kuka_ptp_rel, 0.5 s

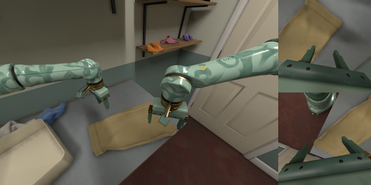R joints 125 30 -116 123 -98 81 -104, 373 -105 202, 0 0 -100, 23 97 0, 110. L joints 106 39 -104 96 126 -97 46, 510 200 172, 0 -1 -100, 62 78 -1, 60. Torso joints 328. Base. Head 0 40. Camera 155 1 554, 77 0 -64, 0 -100 0

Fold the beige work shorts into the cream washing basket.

R: PTP_REL {A1 0.01, A2 0.13, A3 -0.03, A4 0.08, A5 -0.03, A6 -0.03, A7 -0.03}
L: PTP_REL {A1 0.03, A2 -0.09, A3 -0.02, A4 0.01, A5 0.02, A6 -0.02, A7 0.10}
SET_base({forward 7.4, left 54.1, turn_left -8.25})
